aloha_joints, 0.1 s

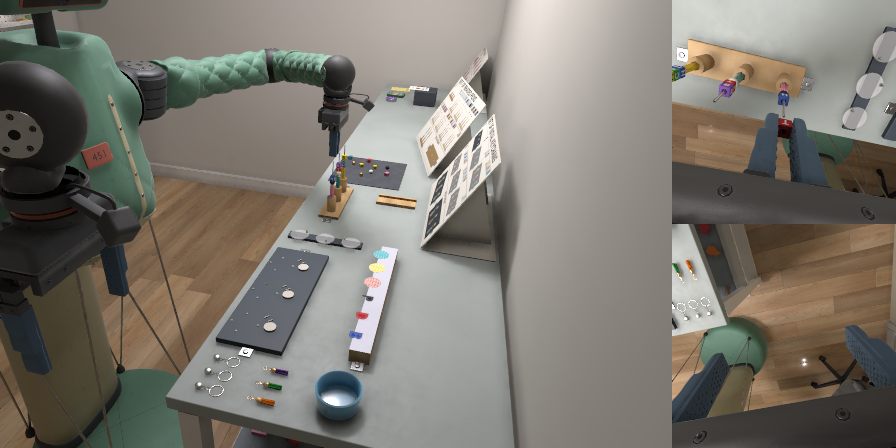R joints 19 109 -6 123 112 -91 30, 508 -539 1191, 0 0 -100, 0 -100 0, 110. L joints 80 76 -71 130 -86 99 54, 560 377 1055, -1 0 -100, -1 -100 0, 12. Torso joints 654. Base. Camera 834 -859 1526, -18 86 -48, 97 23 4
[1.404, 1.318, -1.243, 2.271, -1.496, 1.725, 0.938, 0.11, 0.325, 1.895, -0.097, 2.154, 1.960, -1.594, 0.520, 1.00, 0.654, 0.000, 0.000, 0.000]

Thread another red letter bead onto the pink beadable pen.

[1.397, 1.320, -1.246, 2.277, -1.511, 1.718, 0.941, 0.08, 0.326, 1.895, -0.097, 2.154, 1.960, -1.594, 0.520, 1.00, 0.654, 0.000, 0.000, 0.000]
